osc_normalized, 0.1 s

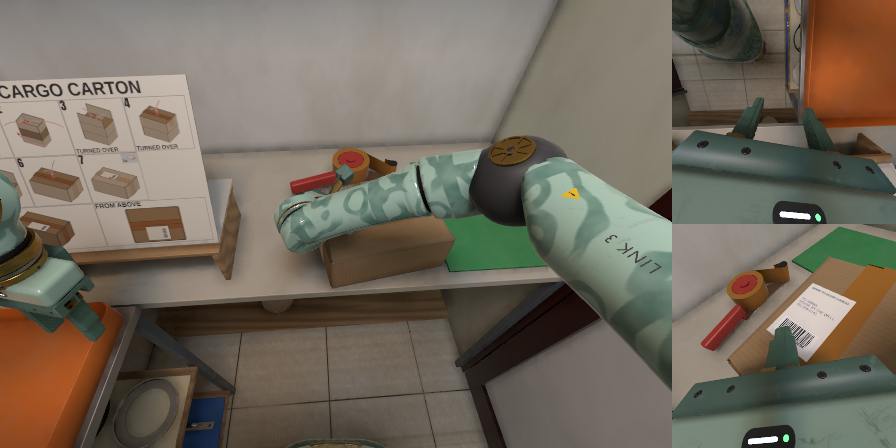R 577 -29 120, 74 -39 -55, -46 -89 0, 0. L 277 359 192, -16 4 -99, 17 98 1, 55. Base. Head 0 50. Camera 129 1 589, 64 0 -77, 0 -100 0

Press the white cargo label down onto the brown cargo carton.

[0.000, 0.000, 0.000, 0.000, 0.000, 0.000, 1.00, 0.000, 0.000, 0.000, 0.000, 0.000, 0.000, 0.00, 0.000, 0.000, 0.000, 0.000, 0.000]
